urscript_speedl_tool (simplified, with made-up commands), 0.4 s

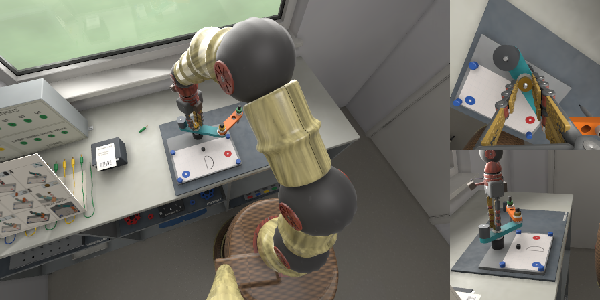R -128 752 496, 0 100 -1, 61 1 79, 27. Camera 875, 0 90 44, 100 0 0

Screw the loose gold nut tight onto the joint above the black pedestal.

speedl(in_tool([0.000, 0.000, 0.000, 0.00, 0.00, 0.11]), a=5)
rq_move(174)
